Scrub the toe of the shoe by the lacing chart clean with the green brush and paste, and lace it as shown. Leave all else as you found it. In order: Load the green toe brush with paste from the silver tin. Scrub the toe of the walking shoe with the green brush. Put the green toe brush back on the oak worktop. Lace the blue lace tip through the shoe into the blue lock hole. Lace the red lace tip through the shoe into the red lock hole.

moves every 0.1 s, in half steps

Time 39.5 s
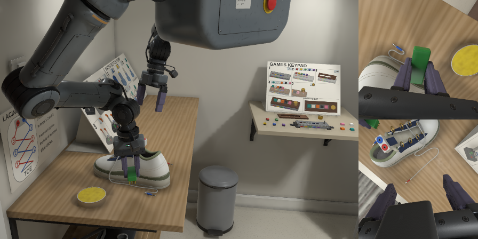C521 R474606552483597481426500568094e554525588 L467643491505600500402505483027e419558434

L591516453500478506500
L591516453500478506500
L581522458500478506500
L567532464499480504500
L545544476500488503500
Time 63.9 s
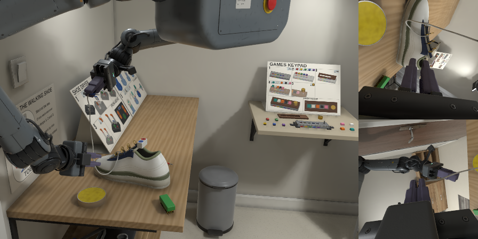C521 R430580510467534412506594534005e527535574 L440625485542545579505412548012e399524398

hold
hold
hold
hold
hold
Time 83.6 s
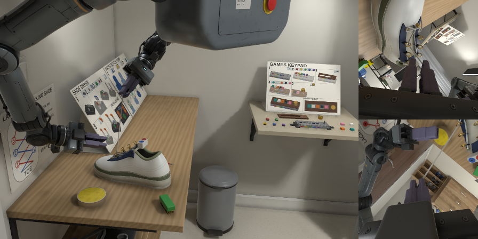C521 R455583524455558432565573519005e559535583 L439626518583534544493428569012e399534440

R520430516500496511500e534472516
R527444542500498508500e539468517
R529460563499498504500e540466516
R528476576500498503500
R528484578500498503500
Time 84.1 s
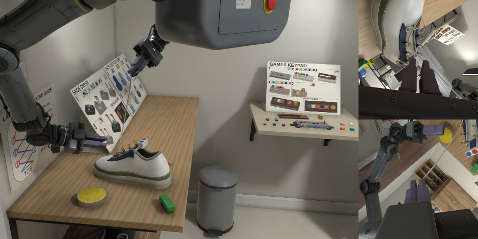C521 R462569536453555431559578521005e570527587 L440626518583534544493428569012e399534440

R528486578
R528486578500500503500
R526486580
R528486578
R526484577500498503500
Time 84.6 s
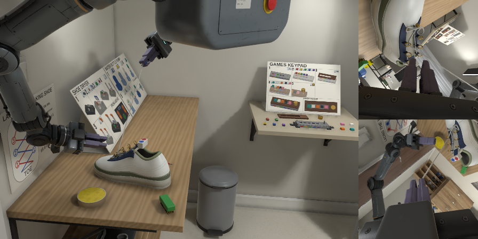C521 R470565558452554431558579521005e577519589 L440626518583534544493428569012e399534440

R525486573
R523488566
R519490553501500501500
R515492542
R508496524
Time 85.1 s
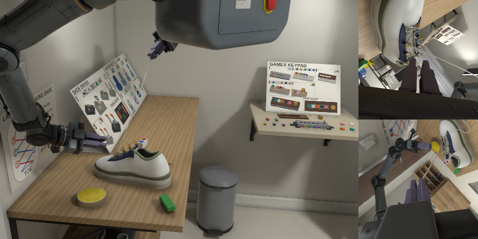C521 R476562575451553431556580522005e577514591 L440626518583534544493428569012e399534440

hold
hold
hold
hold
hold
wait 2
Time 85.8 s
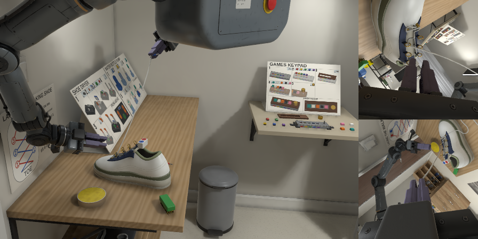C521 R476561576451553431556580522005e577514591 L440626518583534544493428569012e399534440

R497520497e496500502
R491544495501500499500
R488560492504502498500
R486574489506502497500
R483588489508502497500
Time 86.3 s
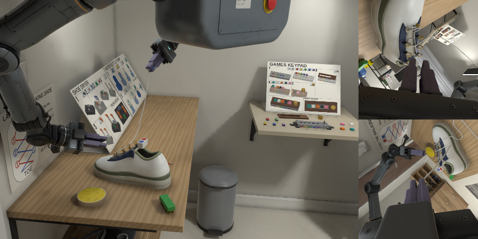C521 R473577574452556433558578524005e574518590 L440626518583534544493428569012e399534440

R480596489508502497500
R481602488507502496500
R480604486508502497500
R480604486508502497500e463534487
R480604486508502497500
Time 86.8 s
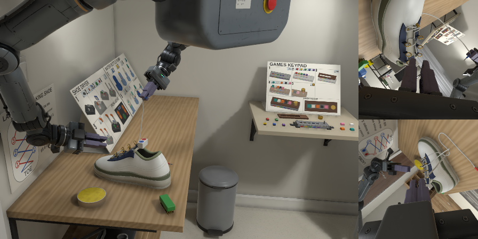C521 R467605570453562437560574529005e564528587 L440626518583534544493428569012e399534440

R478602488510502495500
R481604485510502495500 L501500501
R478602479508502497500 L513504507500508500500
R475594468508504497500 L524508515500514500500
R470572444510504495500 L532508522500518500500
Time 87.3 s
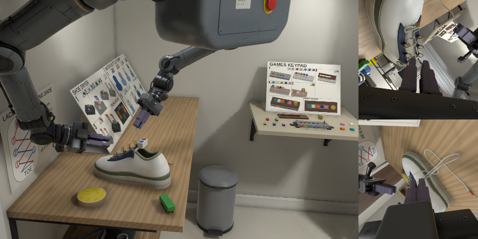C521 R461632563454568443564570533005e550540579 L443627520586534538497428570012e400535445

R468548423510502495500 L533510520500520500500
R466524416e491522480 L533510520500520500500
R469504422 L533510520500518500500
R473496436 L530510520500518500500
R477498446 L527508518500516500500
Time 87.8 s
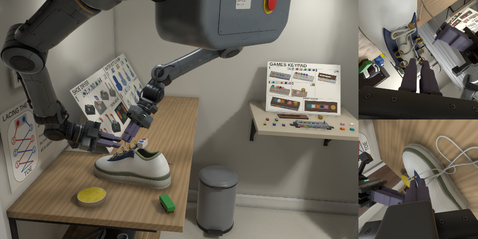C521 R453637544455571446565568535005e547546573 L451630525591534524509428569012e407538460

R485504461 L516504509500510500500
R491510475 L506502503
R494508486
R497502497501500499500
hold
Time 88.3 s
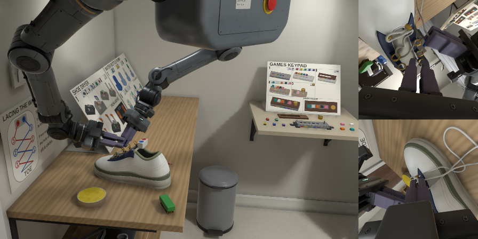C521 R450638538455571446565567535005e545549571 L453630526592534520512428569012e410538463

hold
hold
hold
R503500497500502500500 L504500498
R505500494497504497500 L508500500
R510500493493504493500 L511500500
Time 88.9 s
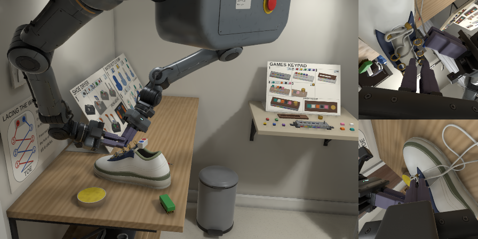C521 R451638537455571446567567533005e546549571 L455630526592534520512428569012e409538463

R510502493488504489500 L511502500
R508502491487506485500 L510502498
R508502491485508483500 L510500498
R510502490484508482500 L511500500
R511500491484506482500 L511502500
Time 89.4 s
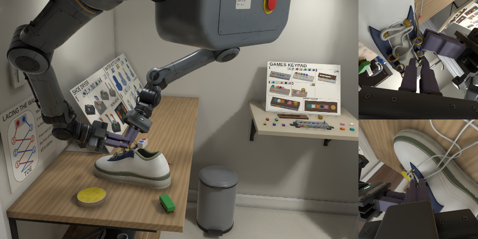C521 R454639535462570439578559519005e543549569 L458630526592534520512428569012e409538463

R508500494485506483500 L511504500
R505500494485506486500 L510502501
R504500496488504489500 L510502501
R503500497494504492500 L510502501
L509502503
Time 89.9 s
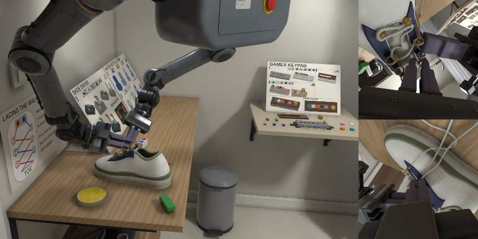C521 R455638533467567434585552510005e539549568 L460631526592534520512428569012e410539463

R501500499499500499500 L507502501
hold
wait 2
L500500500500500500495
hold
hold
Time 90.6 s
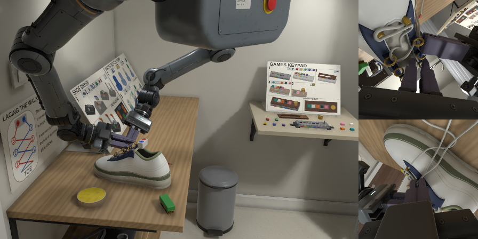C521 R455638533467567433585552510005e539549568 L461631526592534520512428569012e410539463

hold
L500500500500500500497
L500500500500500500497
R500500500500500500510
R500500500500500500508
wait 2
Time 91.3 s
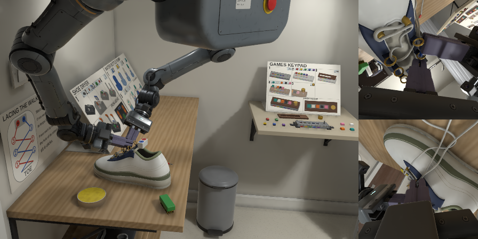C521 R455638533467567433585552510005e539549568 L461631526592534520512428569002e410539463

hold
hold
hold
hold
R502496504
R506490511
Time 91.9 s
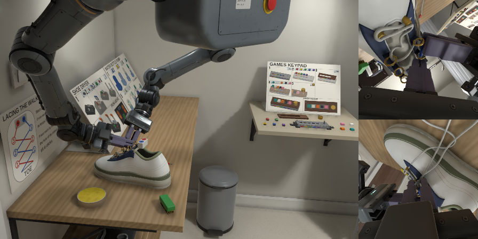C521 R456638534467567433585552510013e539549568 L461631526592534520512428569002e410539463

R509484517 L500500500497498500500
R508484518 L501496499494498497500
R505488513 L503492497493500496500
R503494506 L504490496490500493500
L504488493487500490500
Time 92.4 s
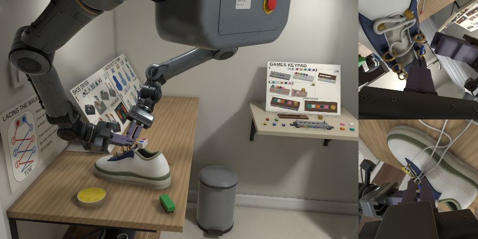C521 R457635537467567434585552510013e542548570 L462630526593531518508433574002e410539463

L504486490486498489500
L504486493486498489500
L503486494487498490500
L503490497491500492500
L501496499496500496500
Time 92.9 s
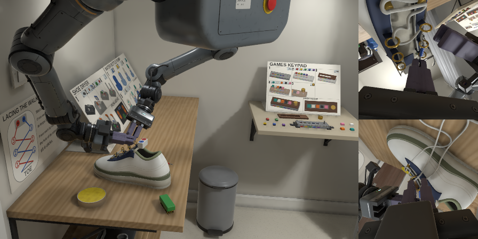C521 R457635537467567433585552510013e542548570 L463626524596525516502441581002e410540462

hold
hold
hold
hold
R497492497506496503500 L499494499
R496486493509490505500e500486511 L499488499
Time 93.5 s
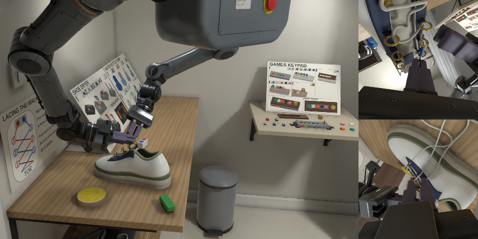C521 R457634537467568434584553513013e542548571 L463626524595525516502441581002e410539462

R493482490509488505500 L499486499
R493482493511488505500 L498486496
R494482492511486505500 L500486494
R494482492511486505500 L500486494
R493482490511488505500 L496484496503498503500
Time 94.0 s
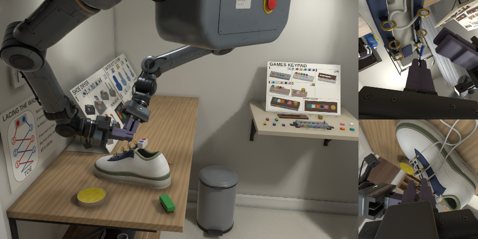C521 R455629534472573438578555529013e541544573 L462622523595525517502441581002e407536460

R494482492511488505500 L490484496507496507500
R494482489511488505500 L491492495513490512500e471476473
R493482490511488505500 L494502495519486518500e471478461
R494484492510486504500 L496508493522484521500
R494484492510486504500 L496512493522484523500
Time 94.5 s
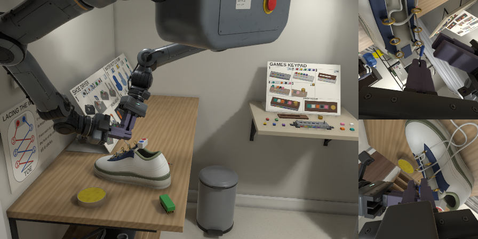C521 R453624532475578443571555544013e539541575 L461621521588536532503429571002e399531451

R493488490510488504500 L496512493522484523500
R494494489510490504500 L497512492522484521500
R494504489 L495512490522484521500
R495510487 L494510492519484521500
R497508492 L496506496510490512500
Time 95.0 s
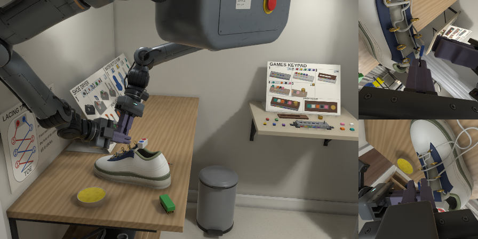C521 R452624529477581446567554551013e536540575 L459624519574544551509418557002e396530439

hold
L500500503501500501500
hold
hold
hold
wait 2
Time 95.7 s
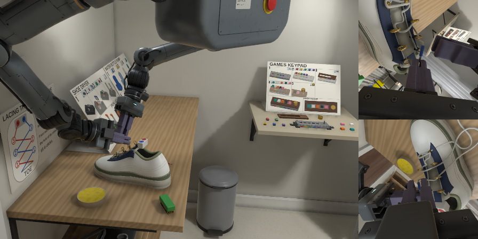C521 R452624529477581446567554551013e536541574 L459625519573545552510418556002e396530438

hold
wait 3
R497510492499496501500
R492518485499494501500
R492520482
R494518486
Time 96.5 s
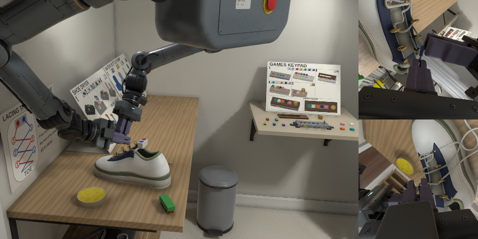C521 R450628526478580445566554552013e534542572 L459625519573545552510418556002e396530438

R498512493
R499504499
hold
R500500500500500500495
hold
hold
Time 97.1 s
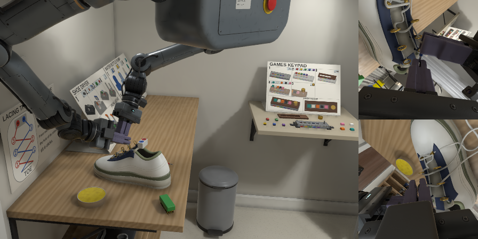C521 R450629525478580445566554552006e533543571 L459625519573545552510418556002e396530438

R500500500500500500497
hold
hold
R500500500500500500497 L500500500500500500510
hold
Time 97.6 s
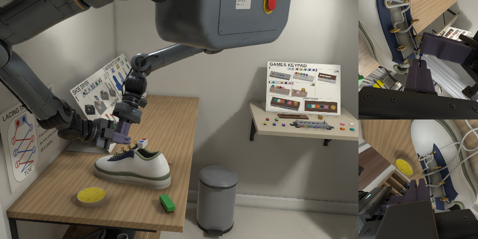C521 R450629525478580445566554552005e533543571 L459625519573545552510418556002e396530438

hold
hold
hold
hold
L499498499
L491494492
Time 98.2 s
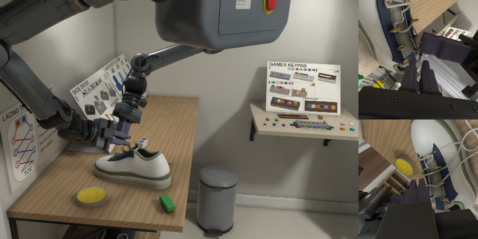C521 R450629525478580445566554552005e533543571 L459624519573544552510418556012e396530438

L484490485
R506504503506510497500 L485496478501502499500
R511510505513520495500 L492506473
R514516505513522495500 L505514472501502499500
R513516501511518497500 L508516474503504500500
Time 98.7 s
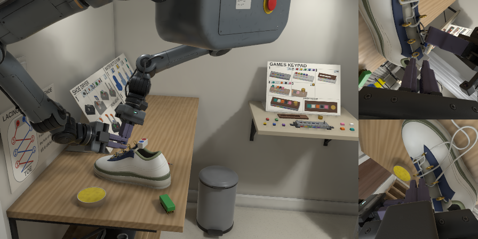C521 R452631526473585455574548547005e538545572 L457625512574543551510417555012e395529434

R506516497507510498500 L505510486
R503518491
L500500500
hold
R500500500
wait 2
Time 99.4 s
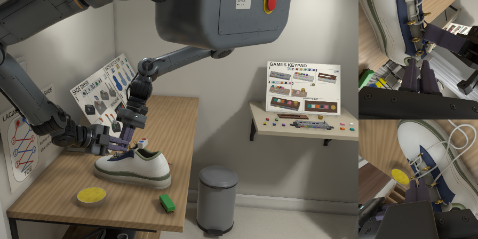C521 R453634525473586457575547546005e539546571 L458626511575543551511417555012e396530433

R503500497 L504502501
R505500494500498500500e499494504 L509502503
R505500491499494501500 L510502504
R503498491497492503500 L509504503
R503498491496492502500 L510504501
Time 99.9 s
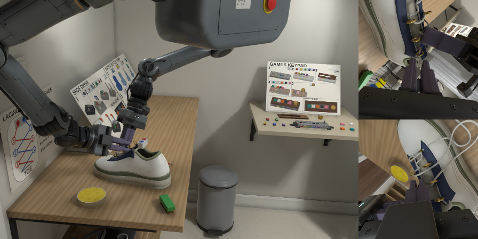C521 R454634523474585455573548549005e539546571 L460627512575543551511417555012e396531434

R505496491493492502500 L511504502
R507496490493490502500 L511502502
R505498491494490503500 L510502504
R503498491494492503500 L510504504
R503498494496494502500 L509506505
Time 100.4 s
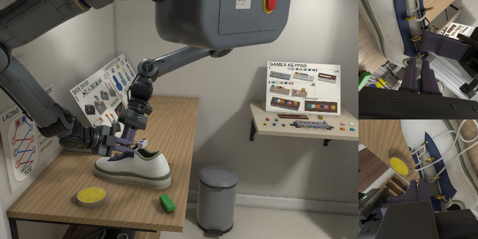C521 R455633521476582448567553552005e538546571 L463628513575543551511417555012e397532435

R504498496497494500500 L509504505
R503500497497496500500 L507504504
R501500499 L506504503
L506502503
hold
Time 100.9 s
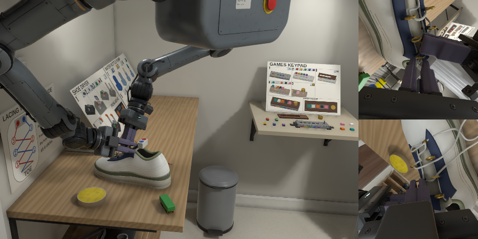C521 R456633520477581446566554552005e538545571 L464629514575543551511417555012e398533437

L501500501
L500500500500498500495
hold
hold
hold
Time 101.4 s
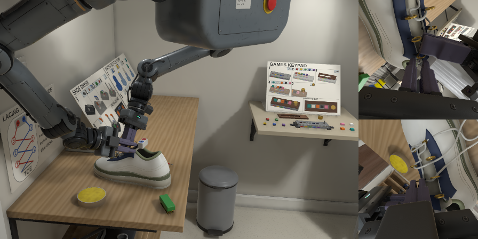C521 R456633520477581446566554552005e538546571 L464629514574543551510417555011e398534436

hold
L500500500500500500497
hold
hold
R500500500500500500510
R500500500500500500508
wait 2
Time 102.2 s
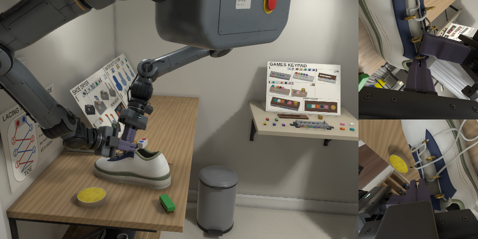C521 R456633520477581446566554552010e538546571 L464629514574543551510417555002e398534436

hold
hold
R500498500
R502492504
R505484513 L500500500499500499500
R506480514 L503498500496500496500
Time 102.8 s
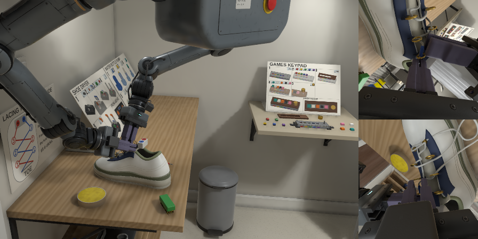C521 R456631522477581446566554552013e539545572 L464629514574543551510417555002e398534436

R505482513 L506496497491500492500
R503488506 L505492494487500488500
L505490494484500485500
L508486494481500479500
L508484494481500477500
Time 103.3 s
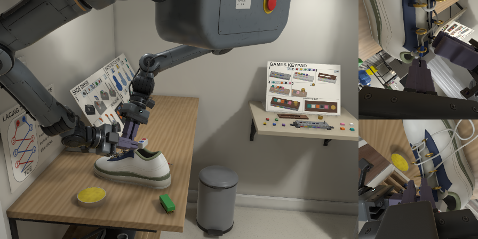C521 R457629523477581446566554552013e540544573 L467626512581538545498426567002e398534437

L505486494481500479500
L504486496484500482500
hold
hold
hold
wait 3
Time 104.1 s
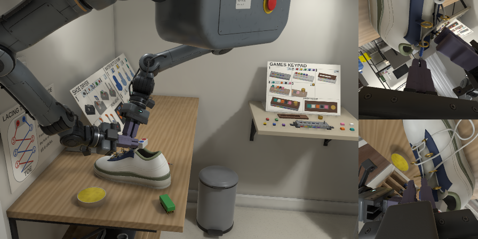C521 R457629523477581446566554552013e540544573 L467624512584534542490433573002e398534437

R500498506500492511503 L499494499
R500496508501484523500 L497490494499498499500
R500494511501480528500 L498488493
R500494511502478532500 L501490490500500500500e493488496
R500492511502478535500 L500490489
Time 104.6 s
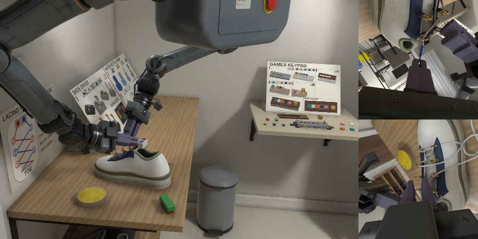C521 R457627526467575443542566562016e545543576 L467621510584534543490433573002e397532435

R500492511501478534500 L501488490
R502492510501476534500 L494484495501502501500
R500492511502476535500 L489480500504506504500
R500492511502478535500 L489486503510516507500
R503492511501478534500 L493494502516524512500
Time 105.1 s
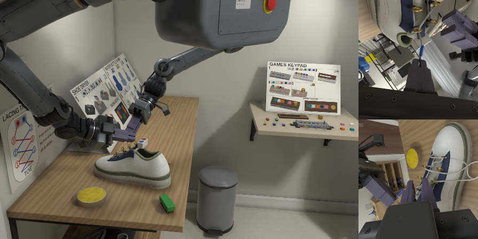C521 R457625528458563435504573569016e551542578 L465617509586535537499429570002e395528435

R505490510502476535500 L494500503517526516500
R502490510502476535500e503490508 L493500504517526516500
R503490508501478534500e497490509 L495502506519526515500e500486535
R503490508501478534500 L495502506519528515500e502486532
R504490507502476535500 L495502506517528516500e502484535
